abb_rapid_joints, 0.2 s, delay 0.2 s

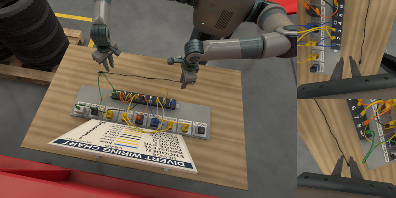R joints 116 56 -117 84 -77 88 -47, 635 -482 976, -1 -5 -100, 95 -32 0, 24. L joints 115 4 -107 81 -63 83 8, 601 -58 1015, -2 5 -100, -89 -46 0, 24. Torso joints 632. Base. Camera 1068 -90 1773, -38 -13 -92, -37 93 2
T_ROB_R: MoveAbsJ [116.3,56.0,-117.3,84.2,-77.5,88.2,-47.0], vmax, fine, tool0;
T_ROB_R: g_MoveTo 24.0;
T_ROB_L: MoveAbsJ [114.9,4.0,-107.2,81.1,-62.7,82.8,8.2], vmax, fine, tool0;
T_ROB_L: g_MoveTo 24.0;
Set_torso [631.7];
Set_base [0.0,0.0,0.0];

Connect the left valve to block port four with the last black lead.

T_ROB_R: MoveAbsJ [117.8,53.4,-124.6,92.6,-96.9,92.4,-56.1], vmax, fine, tool0;
T_ROB_L: MoveAbsJ [113.5,-5.5,-112.5,81.5,-58.6,97.7,7.0], vmax, fine, tool0;
